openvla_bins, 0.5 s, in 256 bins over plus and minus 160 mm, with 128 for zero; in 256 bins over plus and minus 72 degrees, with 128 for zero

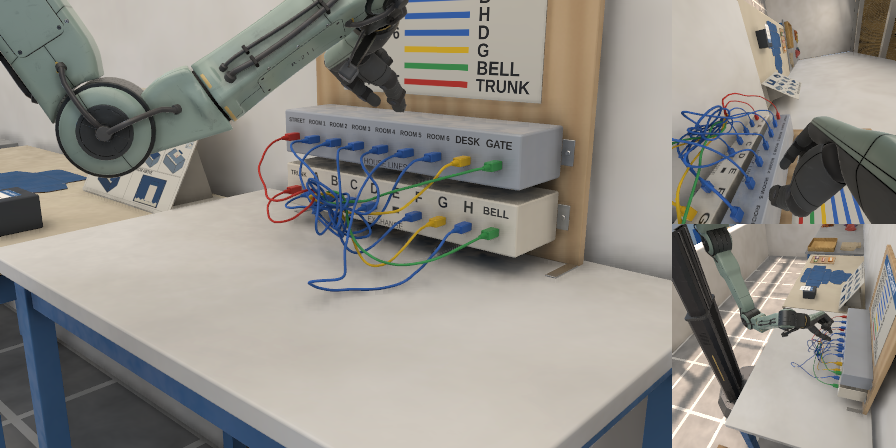R 70 -182 1027, 50 51 69, -66 -29 69, 15, tips 19 32 149, 21 80 150, 8 52 88, -13 49 80. Base. Camera 366, -2 -96 -27

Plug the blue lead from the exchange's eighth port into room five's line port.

113 111 90 128 128 128 32 128 128 128 128 128 128 128 128 128 128 128 128 128 128 128
